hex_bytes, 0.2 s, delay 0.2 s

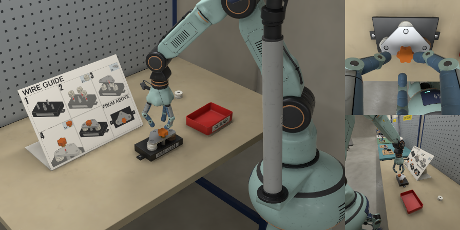R -47 919 1414, 0 100 0, 97 0 23, 43, tips 0 -30 146, 25 15 146, -25 15 146. Base. Camera 1046, 0 53 85, 100 1 0

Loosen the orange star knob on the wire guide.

80F82884F81780680AAE6800800800800800800800800800800800800
